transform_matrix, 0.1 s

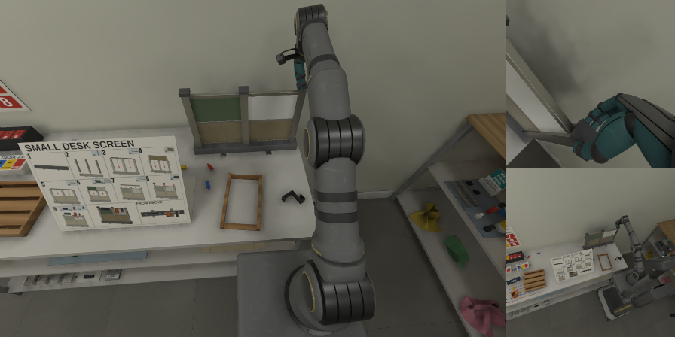R 636 -42 295, -16 -22 -96, 99 -3 -16, 27, tips 13 19 104, 18 59 105, 4 59 105. Base. Camera 13 154 694, 59 -4 -81, -6 -100 0
matrix: -0.010 0.987 -0.163 0.636 0.976 -0.026 -0.217 -0.042 -0.219 -0.161 -0.962 0.295; gripper: 0.027; thumb: 0.013 0.019 0.104; index: 0.018 0.059 0.105; middle: 0.004 0.059 0.105
base: 0.000 0.000 0.000

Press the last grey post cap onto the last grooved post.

matrix: 0.000 0.994 -0.108 0.634 0.989 -0.016 -0.145 -0.045 -0.146 -0.106 -0.984 0.293; gripper: 0.012; thumb: 0.013 0.027 0.103; index: 0.018 0.055 0.104; middle: 0.003 0.056 0.104
